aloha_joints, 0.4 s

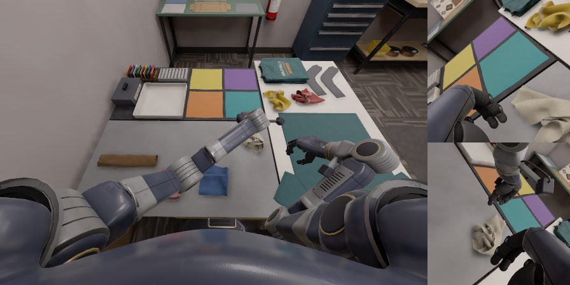R joints 39 8 9 120 38 -112 -58, 342 -324 995, 0 0 -100, 87 49 0, 31, tips 15 24 124, 24 70 125, 6 70 125, -10 40 66, -21 39 59. L joints -38 45 -19 53 -17 -74 56, 530 -164 922, 0 0 -100, -100 0 0, 31, tips 15 -24 124, 24 -70 125, 6 -70 125, -10 -40 66, -22 -39 60. Torso joints 685. Base. Head 0 60. Camera 100 -2 1530, 50 0 -87, 0 -100 0
[-0.665, 0.786, -0.334, 0.918, -0.294, -1.291, 0.984, 0.32, 0.015, -0.024, 0.124, 0.024, -0.070, 0.125, 0.006, -0.070, 0.125, -0.010, -0.040, 0.066, -0.022, -0.039, 0.060, 0.673, 0.133, 0.161, 2.088, 0.666, -1.961, -1.007, 0.33, 0.015, 0.024, 0.124, 0.024, 0.070, 0.125, 0.006, 0.070, 0.125, -0.010, 0.040, 0.066, -0.021, 0.039, 0.059, 0.685, 0.000, 0.000, 0.000, 0.002, 1.048]

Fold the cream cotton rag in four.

[-0.730, 0.869, -0.318, 0.774, -0.346, -1.339, 1.168, 0.32, 0.015, -0.024, 0.124, 0.024, -0.070, 0.125, 0.006, -0.070, 0.125, -0.010, -0.040, 0.066, -0.021, -0.039, 0.059, 0.687, 0.153, 0.172, 2.099, 0.680, -2.007, -1.011, 0.32, 0.015, 0.023, 0.124, 0.024, 0.070, 0.125, 0.006, 0.070, 0.125, -0.010, 0.040, 0.066, -0.021, 0.039, 0.059, 0.685, 0.000, 0.000, 0.000, 0.004, 1.047]
